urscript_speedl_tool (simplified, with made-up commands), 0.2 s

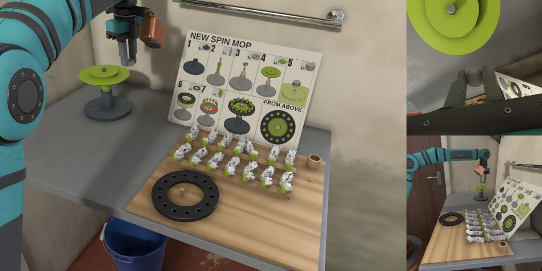R -199 347 889, 0 100 0, 53 0 85, 25. Camera 545, 4 56 83, 100 -7 0

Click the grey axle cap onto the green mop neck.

speedl(in_tool([0.213, -0.031, 0.013, -0.01, 0.00, 0.11]), a=5)
rq_move(255)
